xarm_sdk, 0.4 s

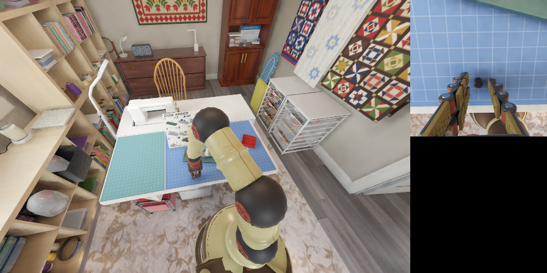R 473 116 37, 0 -1 -100, -7 -100 1, 32. Camera 51 172 988, 61 -18 -77, -28 -96 0
arm.set_servo_cartesian([473.1, 116.0, 36.6, 179.6, 0.0, -3.8])
arm.set_gripper_position(205)

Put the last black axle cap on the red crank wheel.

arm.set_servo_cartesian([473.2, 116.4, 24.2, 179.8, -0.2, -3.8])
